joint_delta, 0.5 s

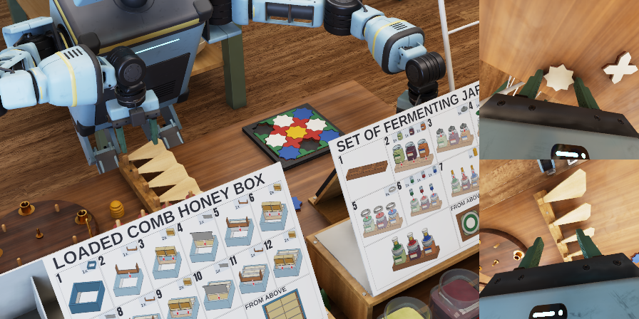R joints 142 37 -98 132 -73 83 100, 354 -124 130, 0 -1 -100, 14 99 -1, 64. L joints 116 54 -91 57 89 -85 -65, 599 521 18, 0 2 -100, -93 -38 0, 61. Torso joints 357. Base. Camera 1684 -549 1132, -70 36 -62, 50 86 -6

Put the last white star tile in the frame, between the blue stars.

R500500500501500500500500 L519508507520497474516495 B500500500
